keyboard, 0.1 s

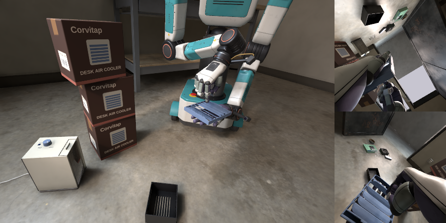R 161 240 534, 1 100 1, -79 1 -61, 0, tips 21 45 80, 18 50 119, 6 37 87, -9 31 78, -19 33 71. L 196 242 521, -32 -86 -41, 75 -49 45, 26, tips 55 -104 74, 27 -140 93, 4 -151 96, -18 -143 91, -40 -120 81. Camera 575, 3 49 87, 100 -5 0

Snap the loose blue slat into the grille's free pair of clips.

-
